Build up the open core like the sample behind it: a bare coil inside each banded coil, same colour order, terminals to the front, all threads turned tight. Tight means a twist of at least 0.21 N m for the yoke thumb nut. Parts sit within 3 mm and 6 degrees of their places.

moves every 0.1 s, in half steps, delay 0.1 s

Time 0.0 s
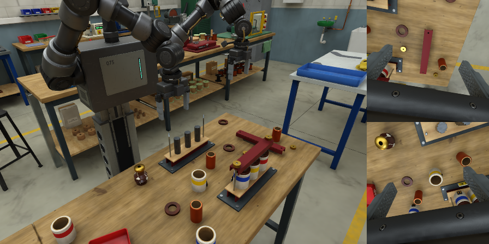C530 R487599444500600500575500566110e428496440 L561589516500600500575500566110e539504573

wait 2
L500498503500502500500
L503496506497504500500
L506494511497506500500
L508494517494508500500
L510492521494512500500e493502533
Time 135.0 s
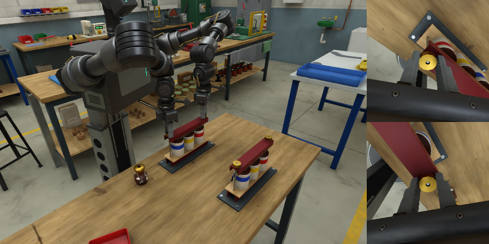C530 R479631456500600500534500406027e467528406 L519631496500600499461500408027e544533544

R498500501501626502500 L498500501502626499500
R498500501501624502500e497498499 L498500501502624499500e496490495
R498500501501622502500 L498500501502624499500
R498500501500622500500 L498500501501624497500
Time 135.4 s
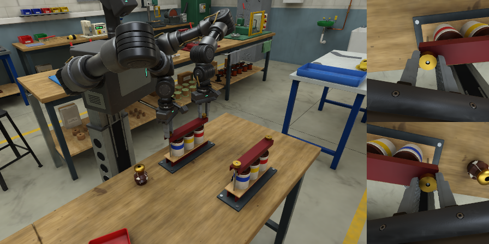C530 R479631456500600500463500407027e467528406 L519631496500600499410500457027e543531544

R498500501500624500500e500500500 L498500501501624497500
R498500501500624500500 L499500503501624497500
R498500501500624500500 L499500503500622500500e495490498
R499500503501624502500 L499500503500624500500
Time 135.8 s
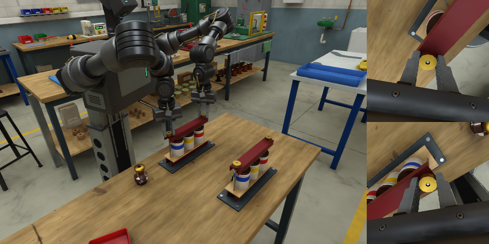C530 R479631456500600500404500472027e466528406 L518631496500600500411500546027e543530543

R499500503501624502500e500498500 L499500503501624497500
R499500503501624502500 L498500501501624497500
R501500502501624502500 L500500500501624497500e492488493
R501500502503624501500e497498499 L500500500500624500500
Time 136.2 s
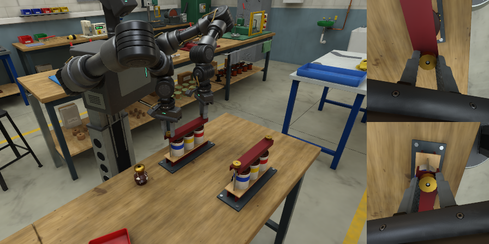C530 R479631456500600500414500552027e467528406 L518631496501600500473501596027e542528542

R501500502502618499500 L500500500500618500500
R501500502502580499500 L500500500500580500500
R501500502500536500500 L500500500500536500500
hold
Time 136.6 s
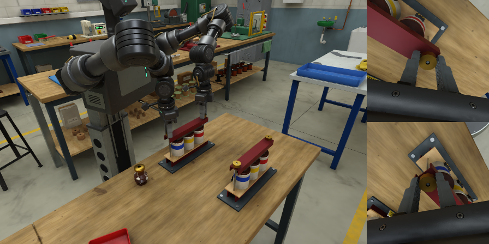C530 R479631456500600500471500596027e466527407 L518631496500600499544501590027e541527542

hold
hold
R501500502500500500510 L500500500500500500510
R501500502500500500508 L500500500500500500508
hold
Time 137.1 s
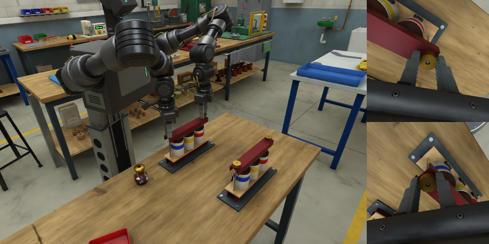C530 R479631456500600500474500597027e467527407 L518631496500600499547501588027e541527542

hold
R499500498500474500500 L498500501500476500500
R499500498500432500500 L498500501500432500500
R499500498500396500500 L500500500500396500500e502504499
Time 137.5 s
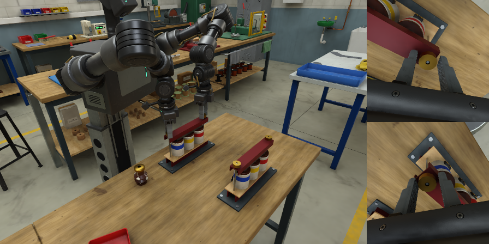C530 R479631457500600500474500596035e467527407 L518631496500600499546501589035e541527542

R500500500500380500500 L500500500500380500500
R500500500500376500500e498498501 L500500500500378500500
R500500500500378500500 L500500500498378501500
R500500500500378500500 L500500500498376501500e504506505
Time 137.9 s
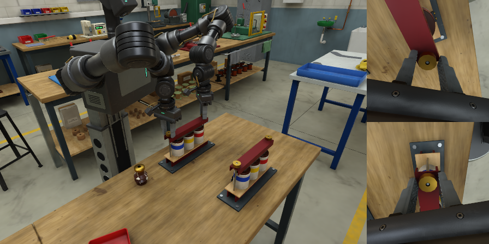C530 R479631456500600500414500551035e467528406 L518631496501600500472501596035e542528542

R500500500499378498500 L500498500498378501500
R500500500499378498500e500498500 L500500500500378500500
R498500501500376500500 L500500500500376500500
R498498501500376500500 L500500500498376501500e504506503
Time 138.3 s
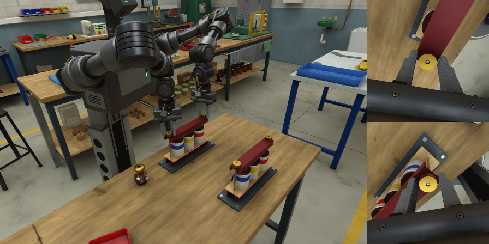C530 R479631456500600500404500472035e467528406 L518631496501600499411501546035e542530543

R500500500500378500500 L500500500498378501500
R500500500502378499500e498498501 L500500500498380501500
R500500500500376500500 L498500501500376500500
R500498500499378498500 L500500500500378500500
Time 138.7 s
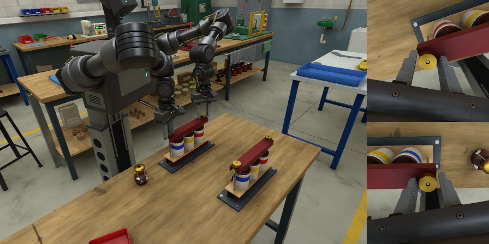C530 R479631456500600500445500416035e467529406 L518631496501600499403500476035e543531543

R500500500499378498500 L498500501498378501500e503506501
R500500500502376499500 L500500500498376501500
R500500500500376500500e499500498 L500498500498376501500
R500500500500402500500 L500500500501402502500
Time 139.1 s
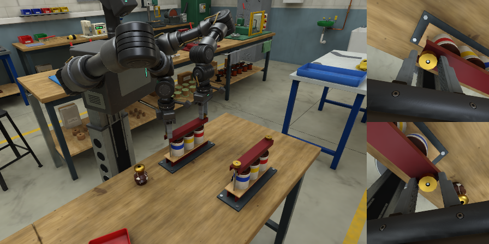C530 R479631456500600500524500403035e467529406 L518631496501600499450500413035e544533544

R500500500500444500500 L500500500500444500500
hold
L500500500500498500500
R498500501500502500478 L499500498500500500478
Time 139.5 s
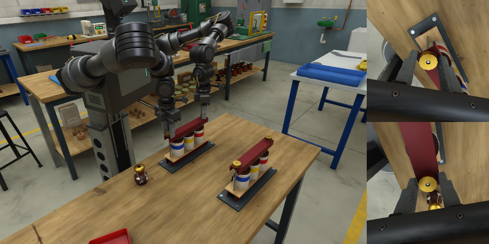C530 R479631456500600501571501430035e466529406 L519631496501600499504499400035e544534544

hold
L498500501
hold
hold
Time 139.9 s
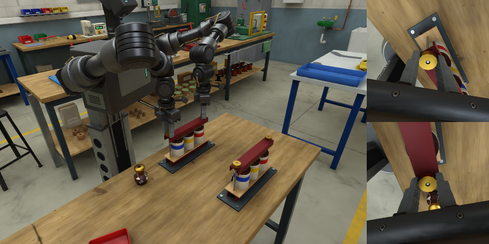C530 R479631456500600501571500429027e467529406 L518631496501600499504499400027e544534544

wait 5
R499500503
hold
hold
R499500503500544500500 L498500501500546500500e497492499
R499500503500590500500 L498500501500592500500
R499500503500620500500e500494504 L498500501500622500500
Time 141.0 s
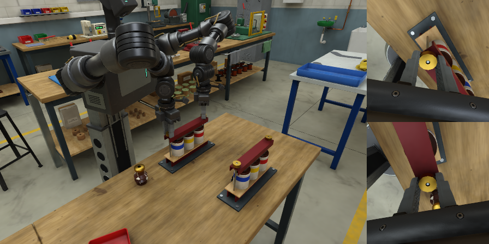C530 R479631456500600501565500424027e467529406 L518631496501600499496499400027e544533544

R499500503500626500500 L498500501502624499500
R499500503500626500500 L498498501502624499500
R499500503500624500500 L498498501502624499500e493486494
R499500503501626502500 L498498501502626499500
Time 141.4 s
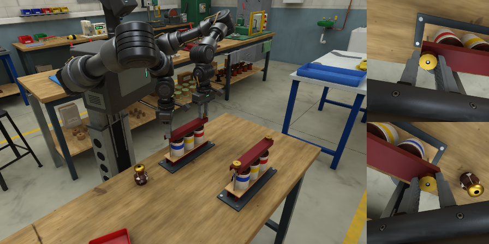C530 R479631456500600500481500402027e467528406 L518631496500600499419500441027e544532544

R499500503501624502500e501498502 L498498501502624499500
R499500503501626502500 L498498501502624499500
R499500503500624500500 L498498501499624498500
R499500503500624500500e500500500 L498498501499624498500e494490496
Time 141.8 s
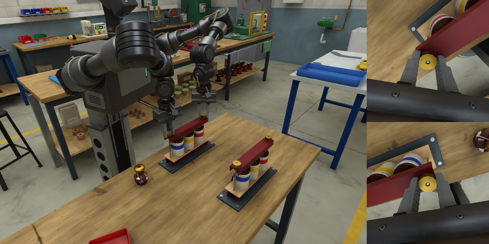C530 R479631456500600500415500447027e467528406 L519631496500600500402500520027e543530543

R499500503501624502500 L498498501499624498500
R499500503501624502500e499496503 L498498501502624499500
R500500500500626500500 L498498501502626499500
R499500498500626500500 L497498499500626500500e493488494
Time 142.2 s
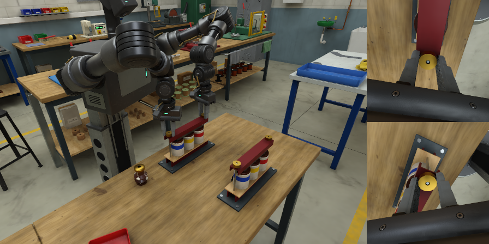C530 R479631457500600501403500525028e467528406 L519631496500600500447500585028e542529543

R497500499500618500500 L498498501499618498500
R498500501500582500500 L498498501499580498500
L498500501499538498500
hold
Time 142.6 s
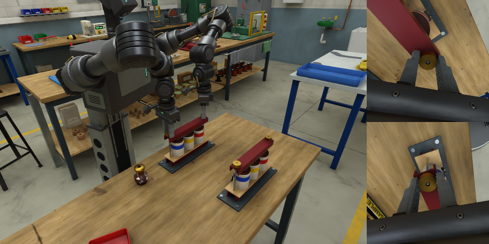C530 R479631457501600500439500579027e467528406 L518631496501600500509500600027e541527542

hold
hold
R498500501501528502500 L500500500500528500500
R498500501501554502500e498496501 L500500500500552500500
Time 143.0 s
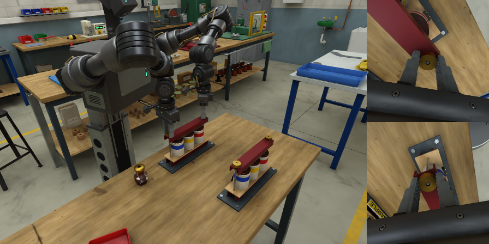C530 R479631457501600500440500580027e467528407 L518631496501600499511500599027e541527542

R498500501501550502500 L500500500500548500500
L498498501500524500500
hold
L500498500500502500500
